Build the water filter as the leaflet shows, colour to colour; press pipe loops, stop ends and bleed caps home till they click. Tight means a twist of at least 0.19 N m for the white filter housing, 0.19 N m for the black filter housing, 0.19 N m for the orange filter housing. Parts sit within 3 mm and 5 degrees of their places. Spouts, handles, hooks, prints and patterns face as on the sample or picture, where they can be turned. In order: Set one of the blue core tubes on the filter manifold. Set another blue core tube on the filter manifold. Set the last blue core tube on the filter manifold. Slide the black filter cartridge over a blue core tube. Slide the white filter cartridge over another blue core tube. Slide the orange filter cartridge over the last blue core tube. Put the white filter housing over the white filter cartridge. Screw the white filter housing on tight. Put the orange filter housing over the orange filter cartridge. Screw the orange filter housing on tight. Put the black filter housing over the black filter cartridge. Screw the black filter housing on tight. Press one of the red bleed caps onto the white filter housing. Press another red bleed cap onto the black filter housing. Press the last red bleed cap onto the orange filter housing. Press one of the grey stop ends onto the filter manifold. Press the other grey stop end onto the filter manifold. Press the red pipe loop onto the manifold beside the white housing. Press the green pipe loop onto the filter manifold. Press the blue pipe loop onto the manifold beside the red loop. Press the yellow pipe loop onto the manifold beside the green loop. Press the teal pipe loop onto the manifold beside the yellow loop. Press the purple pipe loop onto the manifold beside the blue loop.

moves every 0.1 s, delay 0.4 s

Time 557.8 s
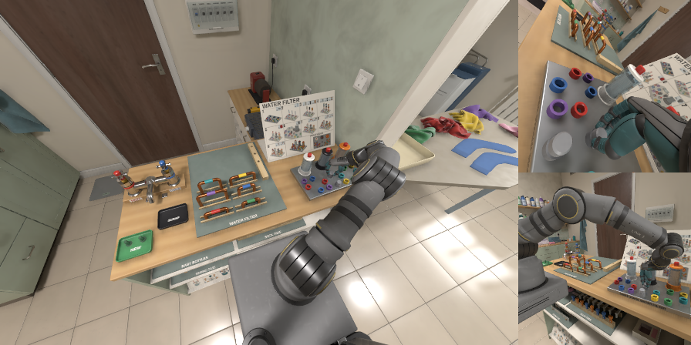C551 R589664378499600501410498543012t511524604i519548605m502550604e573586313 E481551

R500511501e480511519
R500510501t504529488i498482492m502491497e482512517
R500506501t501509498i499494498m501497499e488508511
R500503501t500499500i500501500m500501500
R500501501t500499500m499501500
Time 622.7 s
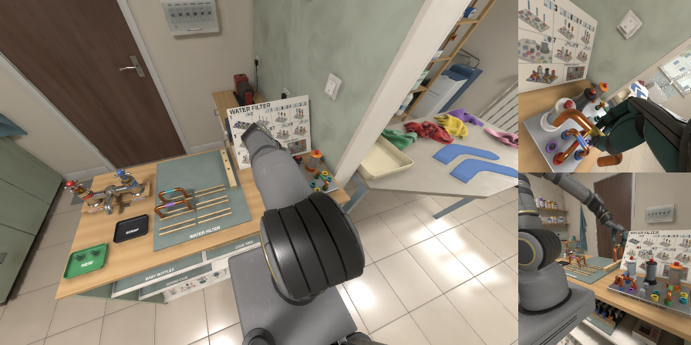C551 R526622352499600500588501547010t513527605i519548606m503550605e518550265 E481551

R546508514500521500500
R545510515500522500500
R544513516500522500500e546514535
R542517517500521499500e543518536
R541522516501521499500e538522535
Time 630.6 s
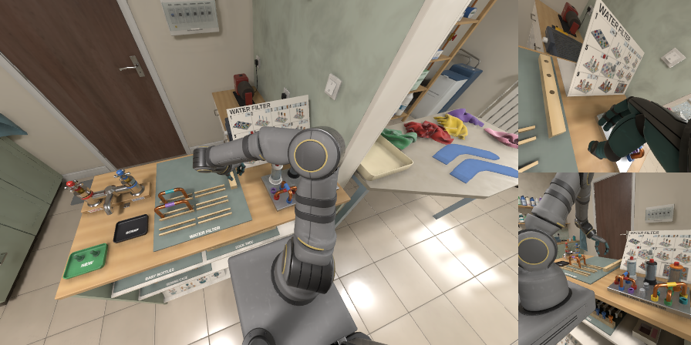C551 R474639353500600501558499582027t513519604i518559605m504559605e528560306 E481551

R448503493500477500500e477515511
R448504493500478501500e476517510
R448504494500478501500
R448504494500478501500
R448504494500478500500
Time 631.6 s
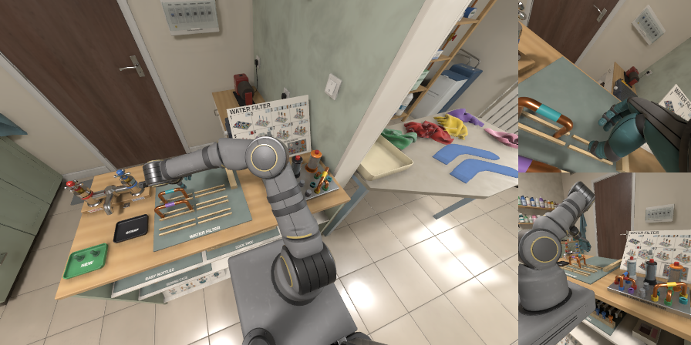C551 R425643346501600500490500599027t513519604i518559605m504559605e506575315 E481551

R488505499
hold
hold
hold
R501499501500500500500
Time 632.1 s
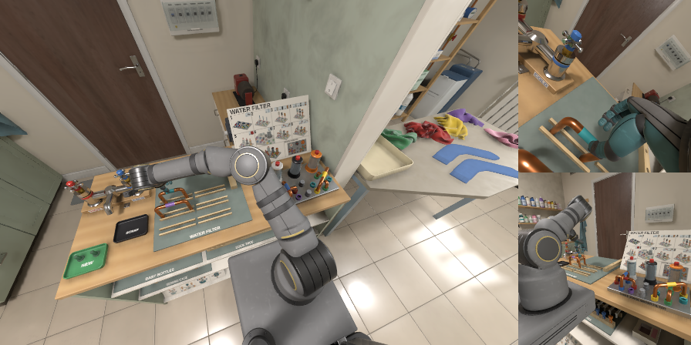C551 R411647344500600500468500595027t513519604i518559605m504559605e499582316 E481551

hold
R501502500
R502506500500499500500
R502510500
R502511501
R501510500
R501509500
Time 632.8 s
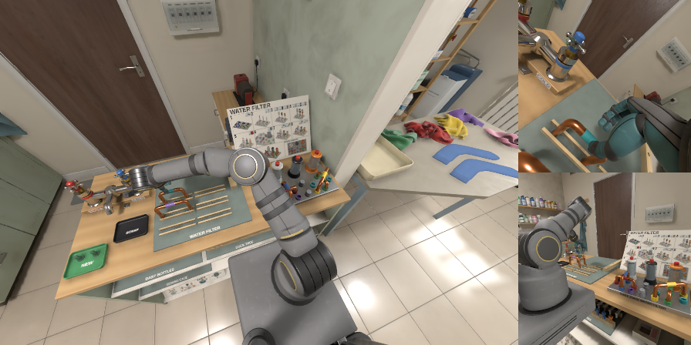C551 R410647344500600500467500594027t513519604i518559605m504559605e498583316 E481551

R501507500
hold
hold
hold
hold
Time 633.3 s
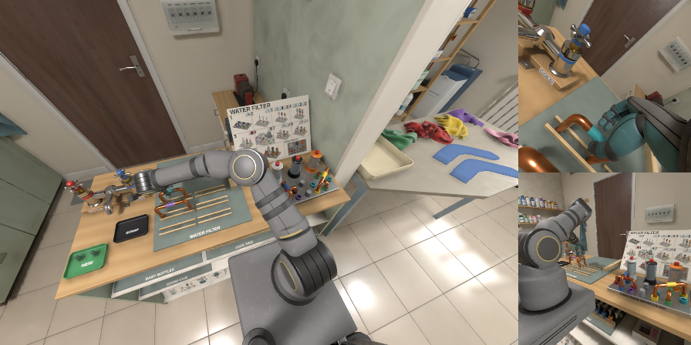C551 R410652344500600500466500594027t513519604i518559605m504559605e498584317 E481551

hold
hold
R502499500
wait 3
Rt500502500i500497500m500497500
Rt500504500i500495500m500495500
Ri500495500m500495500
Rt500504501i500495500m500494500
Ri500495500m500494500
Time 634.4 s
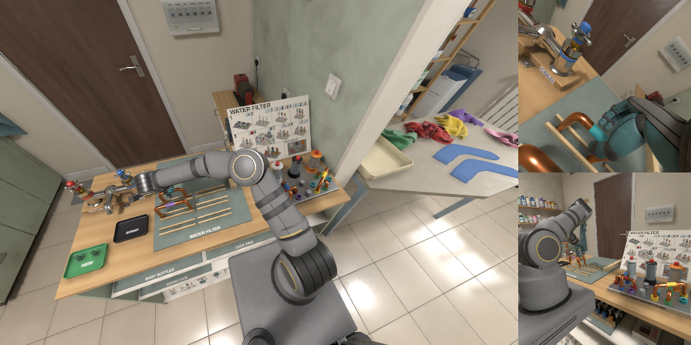C551 R410653343500600500466500594027t513519604i518559605m504559605e498584317 E481551

Rt500504500i500495500m500494500
Rt500506500i500495500m500494500
Rt500504500i500494500m500496500
Rt500503499i500498499m500498499
Rt500508497i500496498m500497498
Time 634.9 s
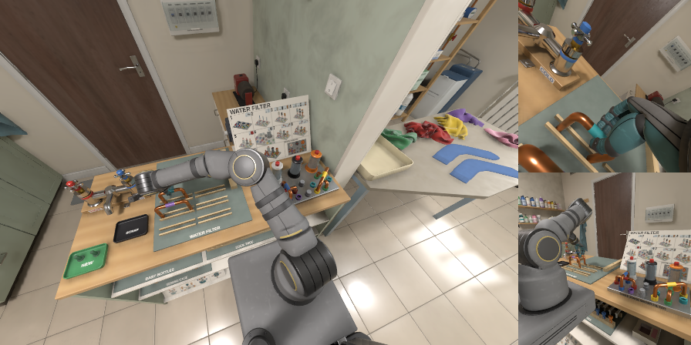C551 R410653343500600500466500594014t513524605i518551605m504550606e498584317 E481551

Rt501513496i500494497m500496498
Rt501514495i500493497
Rt501514496m500495498
Ri499492497
Rm500494497
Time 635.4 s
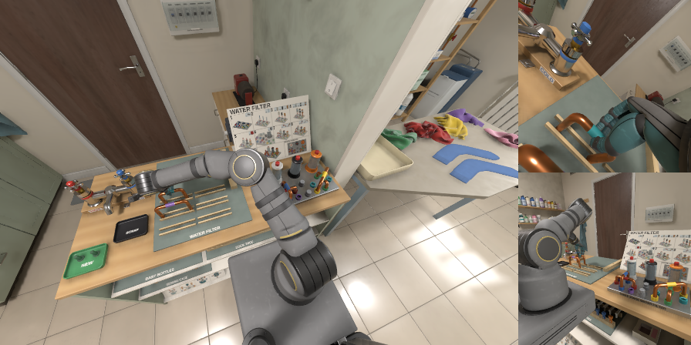C551 R410653343500600500466500594010t513525605i518548605m503549606e498584317 E481551

hold
R501499501
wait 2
R501498500
R501495500
R505487501
R511478502
R526470504e527479502
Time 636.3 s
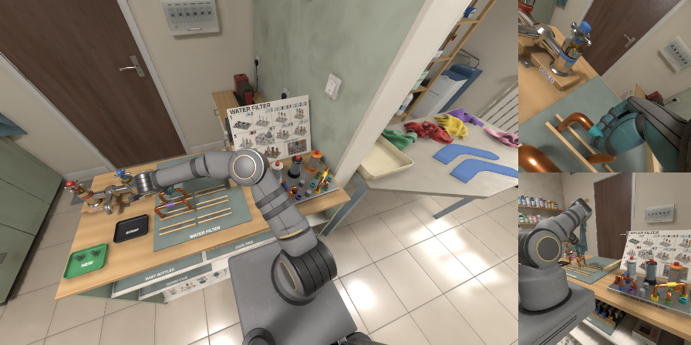C551 R410653344500600500466500594010t513526605i518548605m503548605e498584317 E481551

R540466506499499500500
R550466507
R554468507
R555470507e551470487
R557471508e552474483
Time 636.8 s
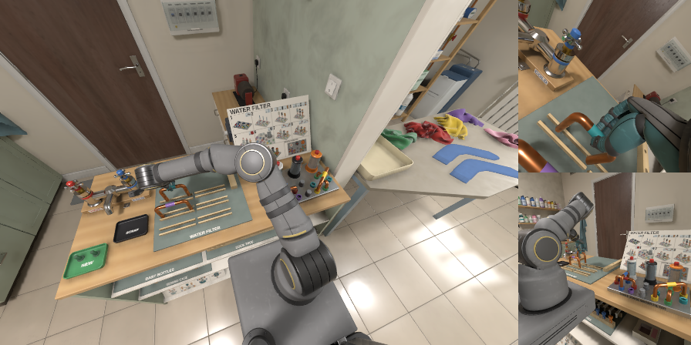C551 R416645344500600500466500594010t513526605i518548605m503548605e502580317 E481551

R557472508500500499500e552477479
R558472508e551481476
R558473508e551487476
R558474509e552495478
R558476509e553503481
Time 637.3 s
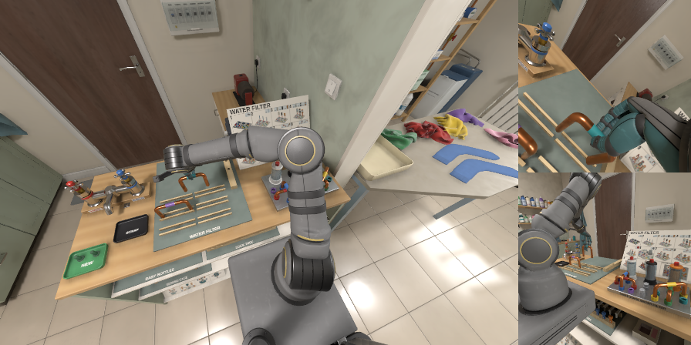C551 R440630348499600500466500594010t513526605i518548605m503548605e525565313 E481551

R559476509
R559477509
R560478509500499500500
R560479509
R561480509
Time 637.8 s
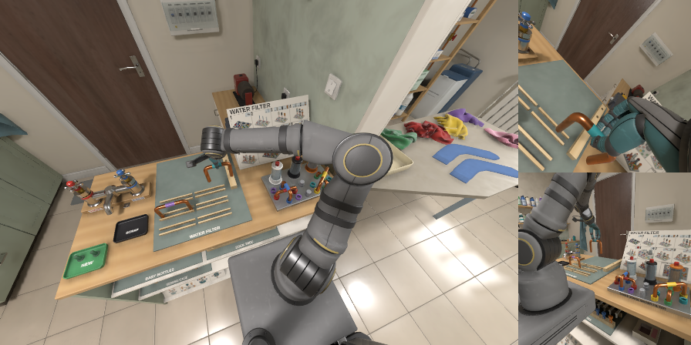C551 R469618352500600500465500594010t513526605i518548605m503548605e554561302 E481551

R561482509
R561484509e535527481
R561486509
R561487509
R561490510
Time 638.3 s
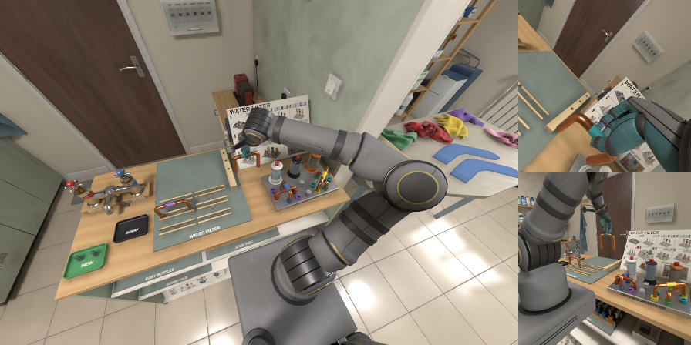C551 R494609356500600500464499593010t513526605i518548605m503548605e572569295 E481551

R561492509
R562496509
R562499509e514524486
R561504509499499499500
R560509510
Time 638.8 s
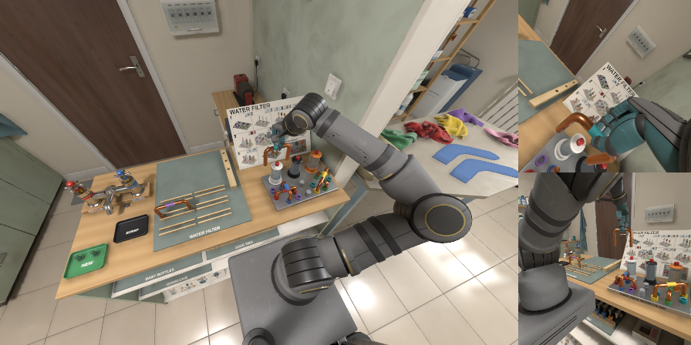C551 R522604360500600500465499593010t513526605i518548605m503548605e586581285 E481551

R558516509
R556523508500500500500
R551532507e508526490
R546540507e507528491
R537547506e506529492
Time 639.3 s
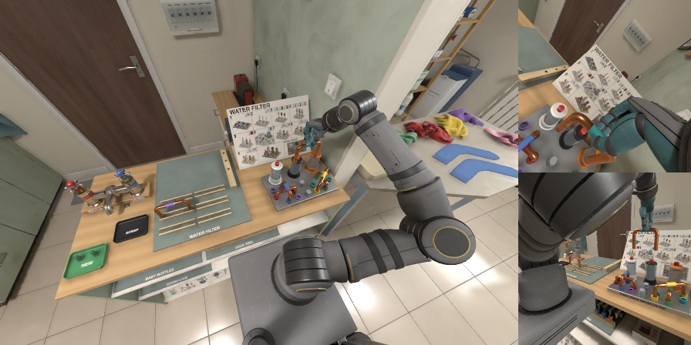C551 R553606365500600500463500593010t513526605i518548605m503548605e593593277 E481551

R528552505e505530489
R518553503e503527491
R511550502e502524491
R506540502e501519494
R502529501
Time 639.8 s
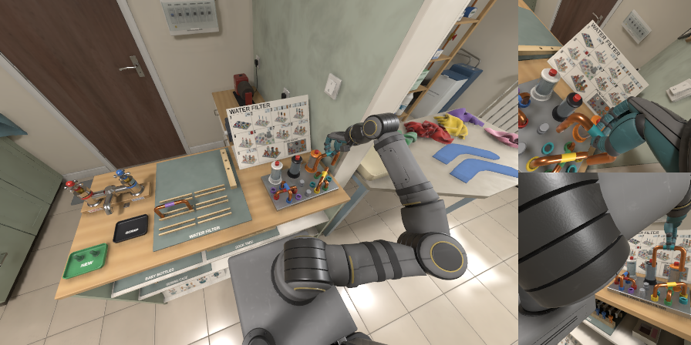C551 R572622368499600500463500593010t513526605i518548605m503548605e596603273 E481551

R500518501
hold
hold
hold
hold
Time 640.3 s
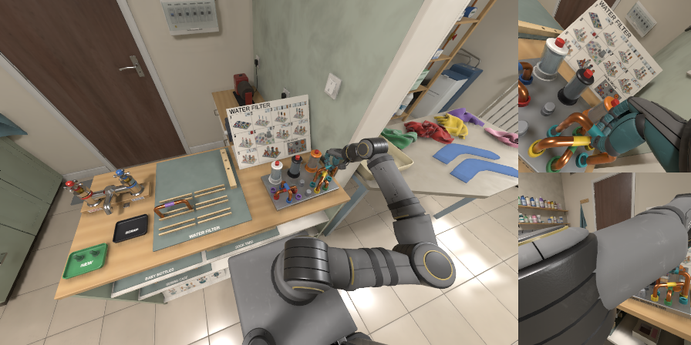C551 R576641368500600500463500593010t513526605i518548605m503548605e597613270 E481551

hold
R499500501
R498500501
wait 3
R499501501500498500500
R499503501499496500500
R499505502
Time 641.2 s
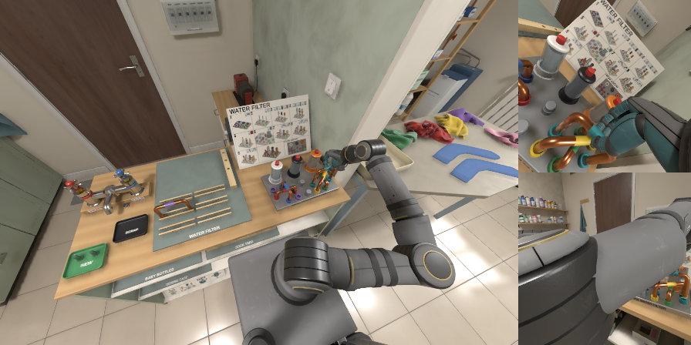C551 R576642368500600500464500593010t513526605i518548605m503548605e597614270 E481551

R499506501499498500500
R499507501
R499507500
R499507501
R499507501
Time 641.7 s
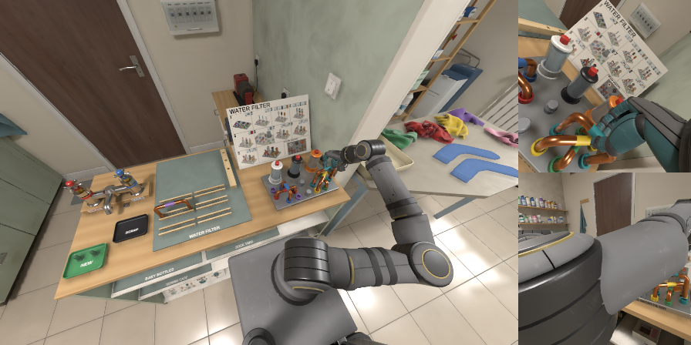C551 R576644369500600499460501592010t513526605i518548605m503548605e597614271 E481551

R500506501
R500505500
R500503500
hold
Rt500513496
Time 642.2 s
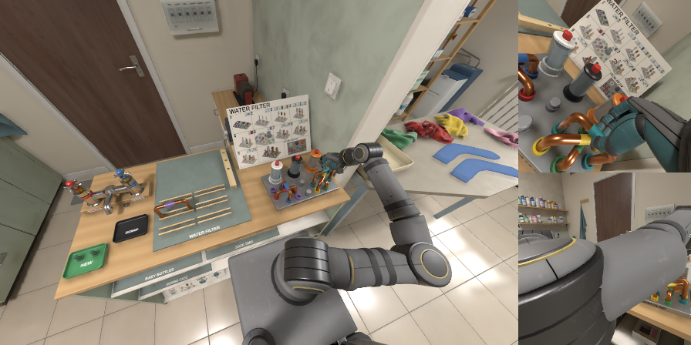C551 R575647369500600499460501592010t513526605i518548605m503548605e597615271 E481551

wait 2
Rt501523492i499487495m501491496
R500500501t503534483i499479489m501487493
R500501501t504537479i499476487m501486492
R499502501t505537479i499475487m501485492
R499504500m503484492
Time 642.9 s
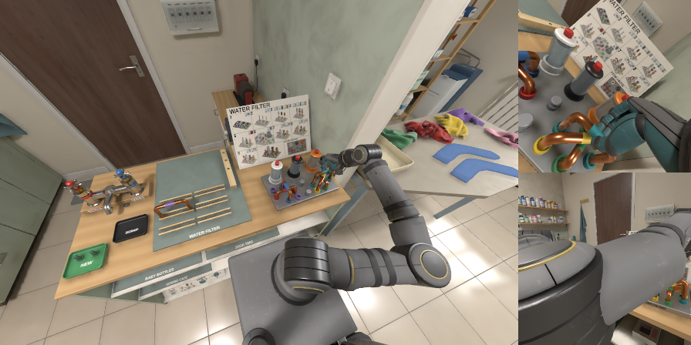C551 R575648369500600499460501592009t513526604i518548605m503548605e597616270 E481551

R500506500
R500509500m500486492
R500511500
R500512500m504485492e499510500
R500513500t506537479m504487494e499510500
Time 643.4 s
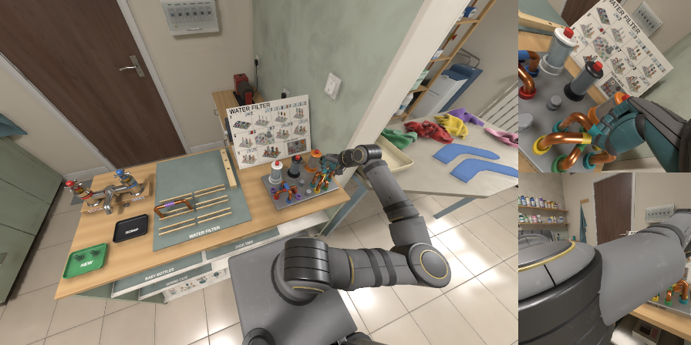C551 R575648369500600499460501592007t513528604i517547605m502548605e597616270 E481551

Re499508500
R500513500
hold
hold
hold
